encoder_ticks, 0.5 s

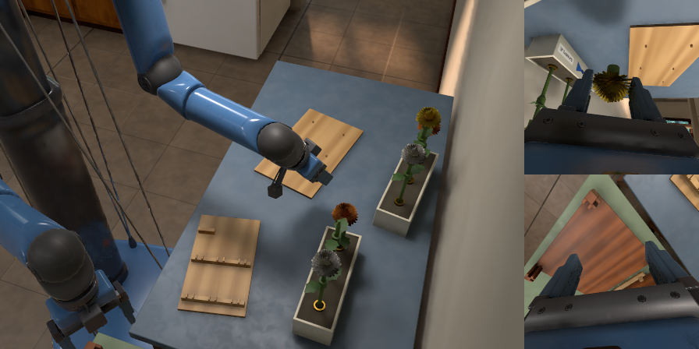R joints 0 0 112 0 -108 11, 441 -216 210, 7 0 -100, 20 98 1, 94. L joints 3 2 92 -35 -87 78, 465 366 150, 8 58 -81, -99 15 1, 53. Torso joints 845. Base. Camera 905 -324 1048, -44 50 -75, 75 66 0
2049,2048,3325,2048,816,2178,94,2084,2069,3093,1647,1062,2937,53,845,0,0,2048

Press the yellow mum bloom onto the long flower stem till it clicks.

2049,2048,3325,2048,816,2177,94,1977,2166,3170,1657,947,2790,47,845,0,0,2048
